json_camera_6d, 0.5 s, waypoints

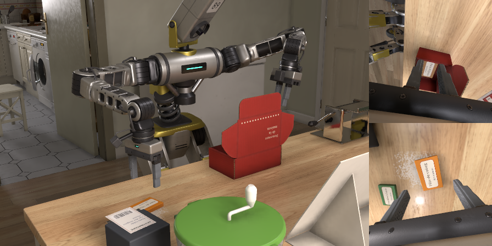R -115 162 1310, 3 96 29, -73 -18 66, 87. L 359 -78 1690, -19 97 15, 56 23 -80, 28. Base. Camera 1397, -3 -96 -29
{"right": {"position": [-0.115, 0.162, 1.310], "rotation": [-0.679, 0.230, -0.697, -0.733, -0.176, 0.657], "gripper": 0.087}, "left": {"position": [0.359, -0.078, 1.690], "rotation": [0.806, 0.071, 0.588, 0.560, 0.230, -0.796], "gripper": 0.028}, "base": [0.000, 0.000, 0.000]}

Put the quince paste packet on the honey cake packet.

{"right": {"position": [-0.114, 0.239, 1.330], "rotation": [-0.687, 0.225, -0.691, -0.726, -0.179, 0.664], "gripper": 0.087}, "left": {"position": [0.359, -0.078, 1.690], "rotation": [0.806, 0.071, 0.588, 0.560, 0.230, -0.796], "gripper": 0.028}, "base": [0.000, 0.000, 0.000]}
